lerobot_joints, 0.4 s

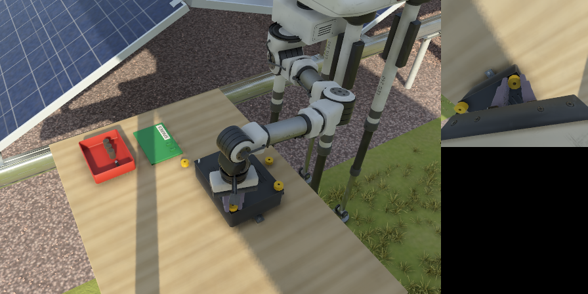R joints -79 99 82 77 83 100 109, 692 384 85, 0 0 -100, 95 -31 0, 24. Torso joints 559. Base. Camera 1036 902 914, -36 -61 -70, -86 51 0
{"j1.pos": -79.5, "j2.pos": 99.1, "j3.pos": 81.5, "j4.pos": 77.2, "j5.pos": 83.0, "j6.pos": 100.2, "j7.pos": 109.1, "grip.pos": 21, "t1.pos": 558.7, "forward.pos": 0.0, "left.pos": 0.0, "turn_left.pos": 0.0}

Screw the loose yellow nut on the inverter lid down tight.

{"j1.pos": -79.3, "j2.pos": 98.4, "j3.pos": 80.6, "j4.pos": 77.1, "j5.pos": 83.9, "j6.pos": 101.0, "j7.pos": 146.6, "grip.pos": 35, "t1.pos": 558.8, "forward.pos": -0.2, "left.pos": 0.1, "turn_left.pos": 0.0}
